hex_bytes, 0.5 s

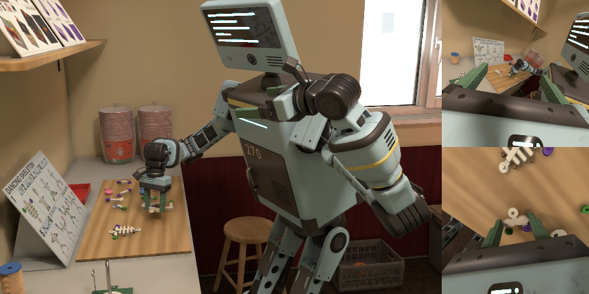R -253 648 1514, -6 99 -11, -89 0 46, 54. L 79 174 1001, -70 16 70, 65 -27 71, 110. Base. Camera 1528, 0 27 96, 100 2 0

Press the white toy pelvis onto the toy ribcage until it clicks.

9817898657867FCCCD987800800800800800800000800800800
